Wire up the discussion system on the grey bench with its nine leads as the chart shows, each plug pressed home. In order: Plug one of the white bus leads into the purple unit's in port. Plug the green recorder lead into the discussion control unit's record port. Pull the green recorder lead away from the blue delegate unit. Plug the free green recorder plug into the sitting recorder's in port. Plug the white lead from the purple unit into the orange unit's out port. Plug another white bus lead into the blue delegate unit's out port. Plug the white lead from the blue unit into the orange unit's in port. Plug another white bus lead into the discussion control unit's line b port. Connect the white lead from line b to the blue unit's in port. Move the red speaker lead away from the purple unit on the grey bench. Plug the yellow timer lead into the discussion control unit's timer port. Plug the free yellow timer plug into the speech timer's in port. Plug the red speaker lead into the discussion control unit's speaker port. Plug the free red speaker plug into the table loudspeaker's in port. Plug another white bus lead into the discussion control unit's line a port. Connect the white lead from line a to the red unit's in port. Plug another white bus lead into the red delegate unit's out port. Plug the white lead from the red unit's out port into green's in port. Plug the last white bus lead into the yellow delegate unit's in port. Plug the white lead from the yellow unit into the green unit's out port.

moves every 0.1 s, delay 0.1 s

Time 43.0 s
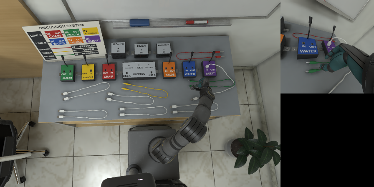C577 R593802339475594525564497576013t513522605i513557605m505537562e554705262

R497510494
R499505497
hold
hold
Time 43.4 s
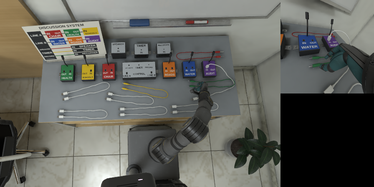C577 R591806336470591529569500572013t513522605i513557605m505537562e556706262

hold
Ri500501501
Rt500494501i499507502
Rt500484502i499518502
Rt500474500i500526499
Rt500474497i500524496
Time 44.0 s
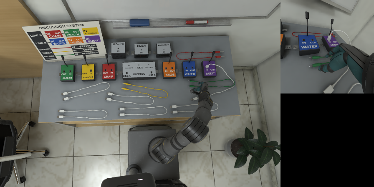C577 R591806336470591529569500572030t513511607i512570608m505537562e556706262

Ri501514497
hold
hold
hold
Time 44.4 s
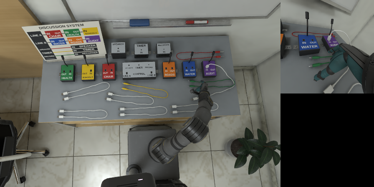C577 R591806336470591529569500572060t513490603i513589604m505537562e556706262

R500492500t500508500i499496501
R501486500t500512497i499491500
R501486499t500515491i500488495
R502494499t500513487i500487487
R501506500500501500500t500511490i500489487
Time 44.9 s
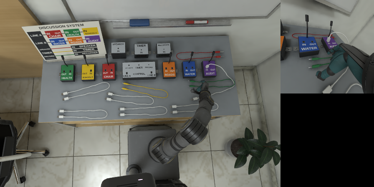C577 R591803335470591529569500572043t513502600i513579604m505537562e554705260

R500516501t501510494i501491492
R498517502t501510498i501490498
R498513501t500505500i501489500
R499506501t500502500i500495500
